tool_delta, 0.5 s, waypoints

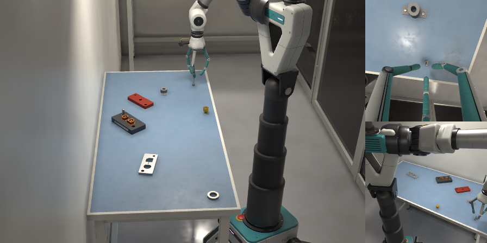R 82 1194 2435, 0 100 0, 29 0 96, 37, tips 0 -25 199, 22 12 199, -21 13 200. Base. Camera 2113, 1 52 85, 100 -1 0

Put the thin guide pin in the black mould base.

R499499501500500500501i500500500m500500500 B500500500
